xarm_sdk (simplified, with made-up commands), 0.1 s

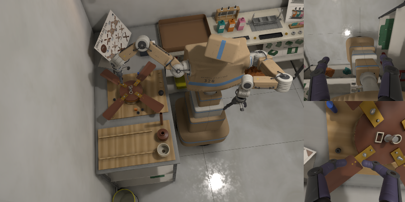R -102 -699 116, 0 0 -100, 100 6 0, 34, tips 0 -26 130, 0 25 130. L 282 92 152, 0 0 -100, 0 -100 0, 126, tips 0 75 146, 0 -74 147. Base. Camera 971 -473 1754, -46 -1 -89, 11 99 -7
right.set_servo_cartesian([-101.5, -698.7, 116.2, 179.9, -0.3, 93.6])
right.set_gripper_position(226)
right.move_thumb(0.0, -25.5, 129.9)
right.move_index(0.0, 24.6, 130.4)
left.set_servo_cartesian([282.0, 91.6, 152.2, -179.9, 0.1, 0.0])
left.set_gripper_position(850)
left.move_thumb(0.0, 74.6, 146.0)
left.move_index(0.0, -74.1, 146.5)
base.move(0.0, 0.0, 0.0)

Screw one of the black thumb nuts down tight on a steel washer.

right.set_servo_cartesian([-146.4, -705.9, 110.2, 180.1, 0.2, 120.1])
right.set_gripper_position(225)
right.move_thumb(0.0, -25.0, 130.3)
right.move_index(0.0, 24.0, 130.3)
left.set_servo_cartesian([281.6, 91.5, 152.4, -180.0, 0.1, 0.0])
base.move(0.0, -0.1, 0.0)
